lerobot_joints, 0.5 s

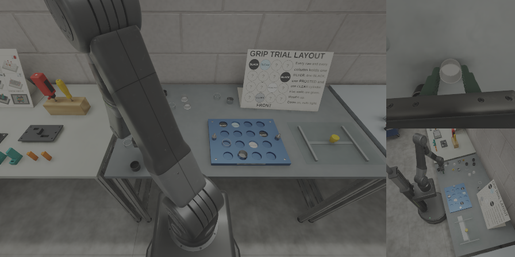R joints -45 34 120 -1 26 46, 330 175 30, 0 0 -100, 0 -100 0, 38. Torso joints 451. Base. Head 0 49. Camera -91 2 670, 66 0 -75, 0 -100 0
{"j1.pos": -44.9, "j2.pos": 33.6, "j3.pos": 119.8, "j4.pos": -0.7, "j5.pos": 26.5, "j6.pos": 45.6, "grip.pos": 35, "t1.pos": 451.4, "forward.pos": 0.0, "left.pos": 0.0, "turn_left.pos": 0.0, "pan.pos": 0.0, "tilt.pos": 48.8}

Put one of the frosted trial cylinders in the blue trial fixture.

{"j1.pos": -33.6, "j2.pos": 22.7, "j3.pos": 124.0, "j4.pos": -0.5, "j5.pos": 33.2, "j6.pos": 34.2, "grip.pos": 31, "t1.pos": 451.4, "forward.pos": 0.0, "left.pos": -0.1, "turn_left.pos": 0.0, "pan.pos": -0.2, "tilt.pos": 48.7}
